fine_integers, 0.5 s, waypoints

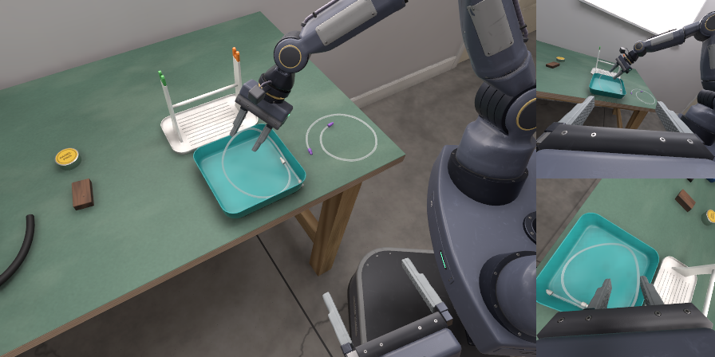R 612 -165 88, 43 26 -87, 86 -42 30, 51. L 393 212 215, 35 -92 -19, -89 -38 24, 110. Camera 523 408 726, 4 -59 -81, -100 -7 0
61154,-16518,8799,24962,16821,8057,5069,39265,21211,21456,17068,-8898,11898,11000

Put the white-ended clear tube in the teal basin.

57372,-17803,17245,24910,16945,8050,5969,39273,21224,21452,17074,-8906,11909,11000
